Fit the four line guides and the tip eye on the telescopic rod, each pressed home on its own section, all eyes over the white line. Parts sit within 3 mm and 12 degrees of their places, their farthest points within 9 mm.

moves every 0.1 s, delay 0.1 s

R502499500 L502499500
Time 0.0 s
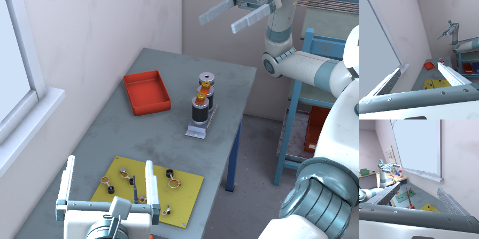C542 R523654511422516439445528578128e587724573 L468655391490517598598517507128e496724312

B498504500
B492516500
B485531500
B479543500
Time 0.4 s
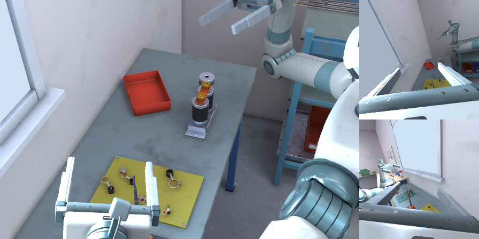C542 R523655507422515439445529578128e586724567 L468655387490518598598517507128e495724305

B477549500
B477548500
B480541500
B486528500
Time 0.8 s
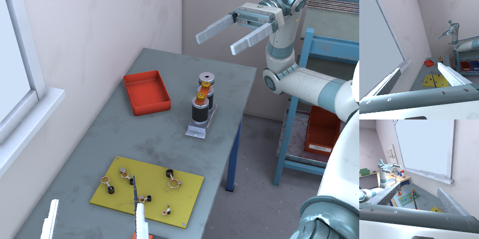C542 R520654482422516440445528579128e584724545 L464655362490517598598517507128e493724284

B494513500
hold
hold
hold
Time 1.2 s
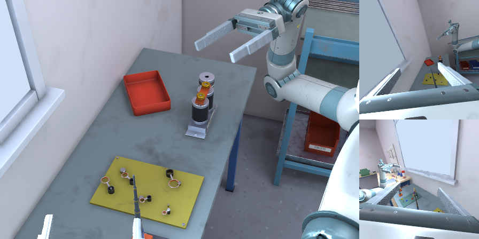C542 R520654481422516440445529578128e584725542 L464655361490517598598517507128e492724280

hold
hold
hold
hold
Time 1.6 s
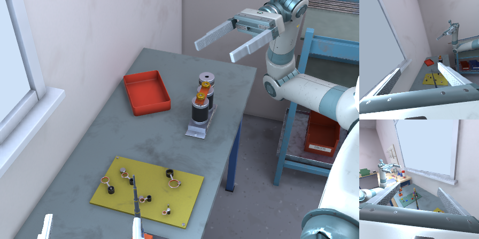C542 R520654479422516439445528578128e583724542 L464655359490517598598517507128e492724280

hold
hold
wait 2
Re514496508
Re532490518
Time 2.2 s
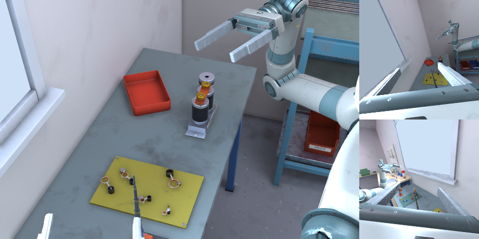C542 R520654480422516439445528578128e584724542 L464655359490517598598517507128e492724280

Re544484524
Re547480524
Re546478522
Re546475520
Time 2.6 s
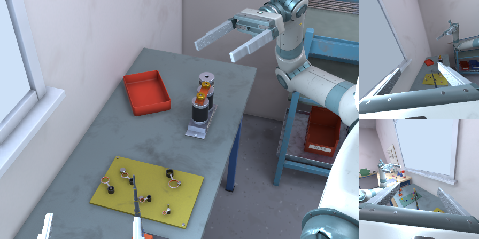C542 R520654480422516439445528579128e600717551 L464655360490517598598517507128e492724280

Re544473517
Re543471515
Re539470512
Re537470510
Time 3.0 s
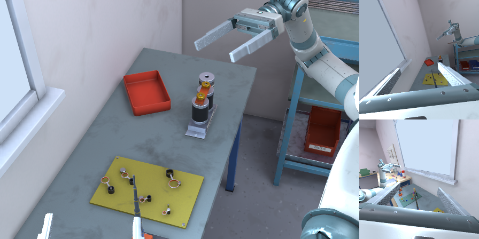C542 R520654479422516439445528578128e615707556 L464655360490517598598517507128e492724280

Re534470508
Re531469506
Re530470505
Re524473503
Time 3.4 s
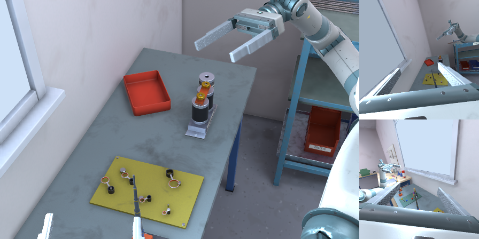C542 R520654479422516439445528578128e627696559 L464655360490517598598517507128e492724281

Re517482502
hold
hold
R501499500
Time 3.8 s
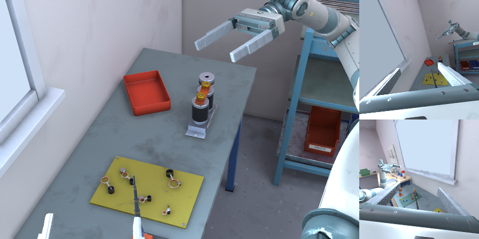C542 R520654480422516439445528578128e631691559 L464655360490517598598517507128e492724280

hold
hold
R500506500501501500466
R498514500502501499500
R494529501504502498500
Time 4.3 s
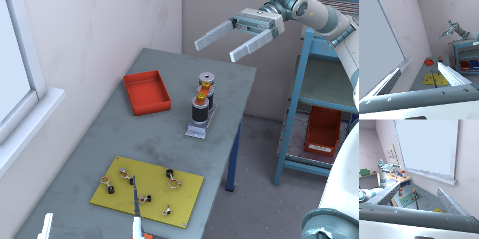C542 R520654480422516440445528579123e631691559 L464655360490517598598517507128e492724280

R491541502506503497500
R489553502508504496500
R488559502509504495500
R487563502510504494500
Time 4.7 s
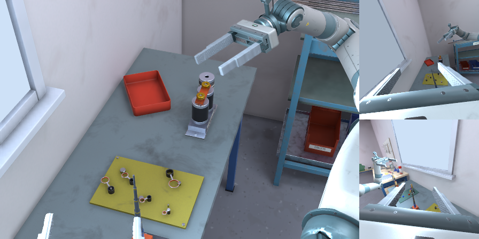C542 R516670480421523444449524582094e632695559 L464655360490517598598517507128e492724280

R486564502510504494500e495514499
R486564502509504494500
R486564502509504494500
R487564501509504494500
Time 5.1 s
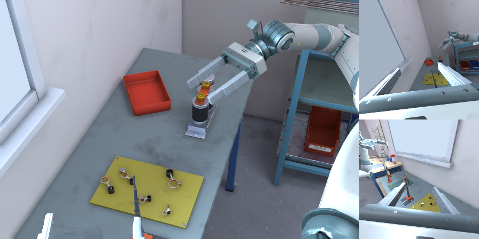C542 R511689481420533450454519587094e630699558 L464655360490517598598517507128e492724281

R488564501509504494500
R489564501509504494500e484523494
R489565501509504493500e484524494
R489565500509504493500e482526493
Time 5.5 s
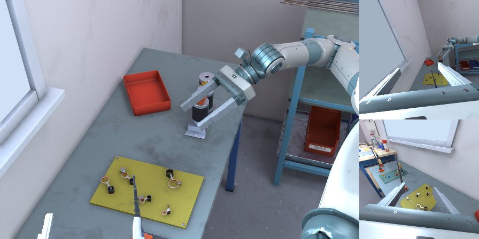C542 R506715481421545459459512591094e625710556 L464655360490517598598517507128e492724280

R489564500509504493500e481529491
R489564499509504493500e479530489
R489563499508504493500
R488560499507503493500
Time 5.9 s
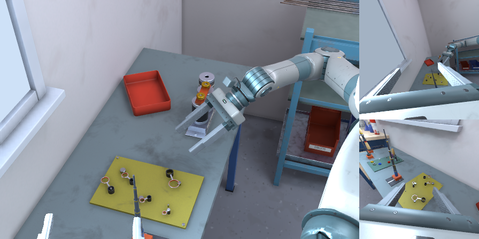C542 R502738481423556467464505593094e618720553 L464655360490517598598517507128e492724280

R489554499507503494500
R490541499506502495500
R494528499
R497514500502501498500
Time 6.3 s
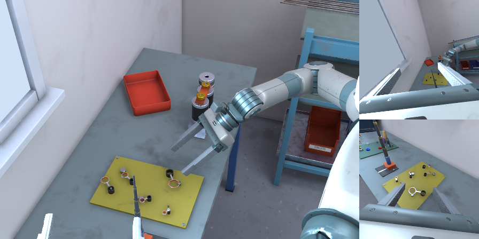C542 R497756481427563474467500594094e613729549 L464655360490517598598517507128e492724280

hold
hold
hold
R501499500
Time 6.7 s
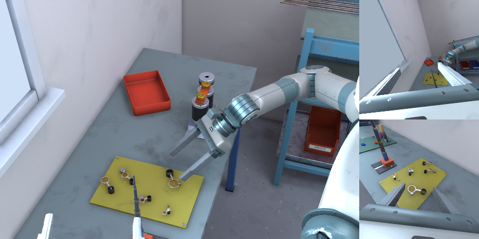C542 R497758481427564475468500595094e612729548 L464655359490517598598517507128e492724280

hold
hold
R502498500
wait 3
R500503499
R498508498e498502499
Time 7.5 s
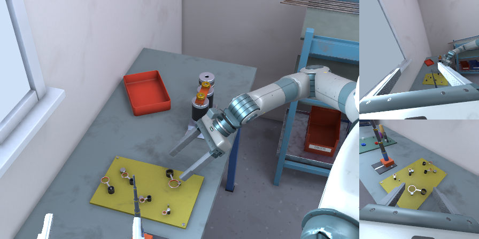C542 R497758481427564475468500595094e612729548 L464655359490517598598517507128e492724280

R496517496
R494522495
R492524495
R492521496
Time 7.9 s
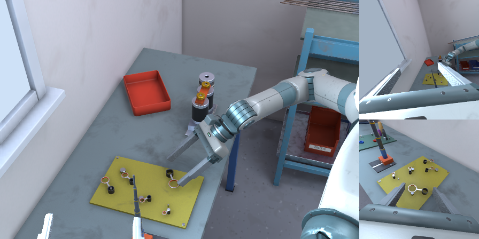C542 R494765479428564475468500595094e611733546 L464655359490517598598517507128e492724280

R493516497
R496511497
R498505499
hold
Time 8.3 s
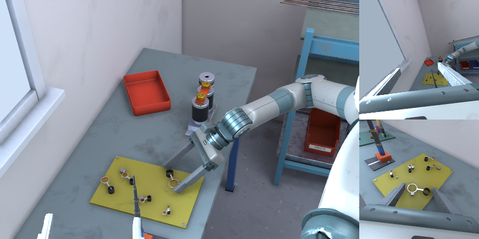C542 R492770478427564475468500595094e610736544 L464655359490517598598517507128e492724280

hold
R501499500500500500460
R501499500500500500460
R501499500500500500460
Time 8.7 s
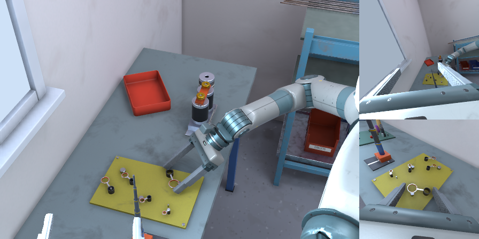C542 R492770478427564475468500595079e609736544 L464655359490517598598517507128e492724280

R501499501500500500490
R501499501500500500490
R501499501500500500490
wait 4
R502495500
R501490499500499500500
R501479497500497500500
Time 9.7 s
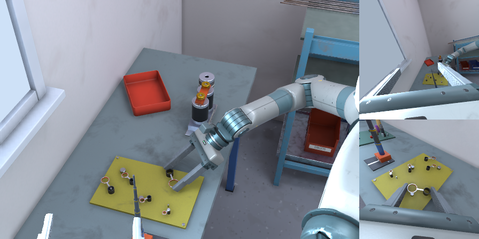C542 R492769478428564475467500595078e609736544 L464655359490517598598517507128e492724281

R500469493500495500500
R499458486500491500500e482473510
R498450480500488500500e476467511
R497446473500485500500e470464509
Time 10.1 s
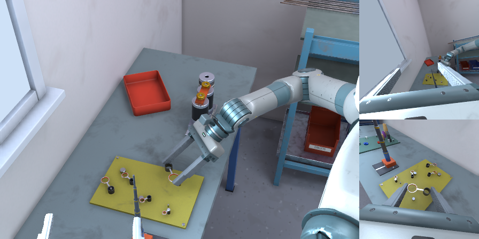C542 R491756474430564469459500591078e604728547 L464655359490517598598517507128e492724281

R496445468500483500500e466465506
R495446464499482500500e462467501
R494447463499482500500e460467498
R494448462499482500500
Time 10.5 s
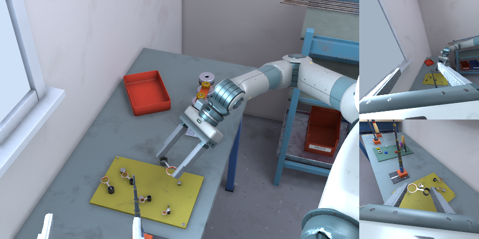C542 R489738462438565455441500581078e591716549 L464655359490517598598517507128e492724280

R494447462500483501500
R494447463500483501500
R493447463500483501500
R493448463499482500500
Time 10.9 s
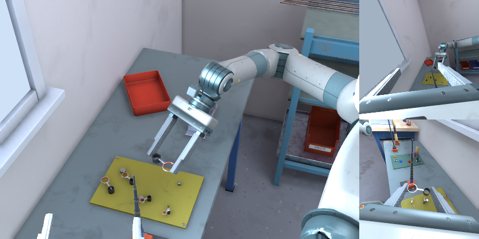C542 R487720449449564443426500567078e577705545 L464655359490517598598517507128e492724280

R493449462500482500500
R493449463500482500500
R493450463500483501500
R493456461499483501500
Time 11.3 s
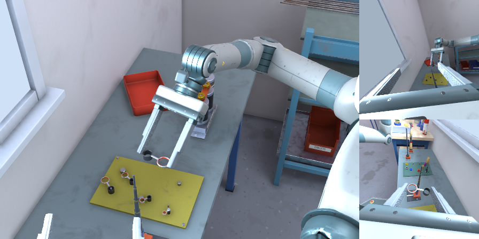C542 R483702436462565434413500549078e561694537 L464655359490517598598517507128e492724280

R492464459499483501500
R492479460499484500500
R492491464500486500500
R495500474500490501500
